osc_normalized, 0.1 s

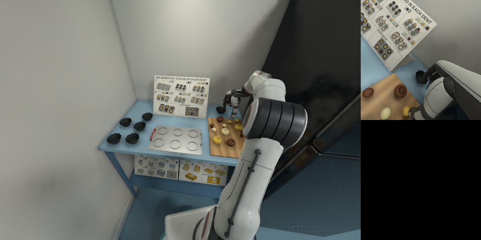R 658 -317 957, -2 1 -100, 100 0 -2, 63, tips 21 8 177, 22 123 178, 9 62 105, -14 57 93, -31 56 84. Base. Head -10 39. Camera 26 140 1441, 76 -13 -63, -17 -98 0

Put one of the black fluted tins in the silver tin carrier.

[0.135, -0.016, -0.013, 0.000, 0.000, 0.000, 0.07, 0.000, 0.000, 0.000, 0.000, 0.000, 0.000, 0.000, 0.000, 0.000, 0.000, 0.000, 0.000, 0.000, 0.000, 0.000, 0.000, 0.000, 0.000, 0.000, 0.000]
